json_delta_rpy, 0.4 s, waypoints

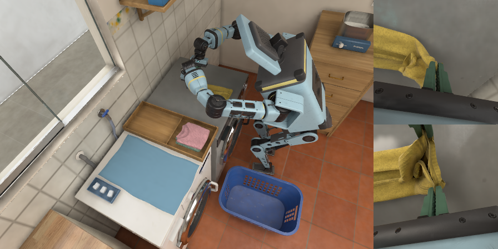R 605 -45 944, 9 27 -96, 99 -7 8, 3. L 618 65 946, 7 -25 -97, 99 -6 8, 4. Base. Camera 244 1070 2023, 24 -53 -82, -95 -28 -10

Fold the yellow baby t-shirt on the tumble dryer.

{"right": {"position": {"x": -33.6, "y": 1.7, "z": 12.1}, "rotation": {"roll": -0.2, "pitch": -1.9, "yaw": 0.0}, "grip": 0.00}, "left": {"position": {"x": -33.5, "y": 2.2, "z": 11.6}, "rotation": {"roll": -0.2, "pitch": -1.7, "yaw": -0.4}, "grip": 0.00}, "base": {"forward": -0.1, "left": -0.1, "turn_left": 0.0}}
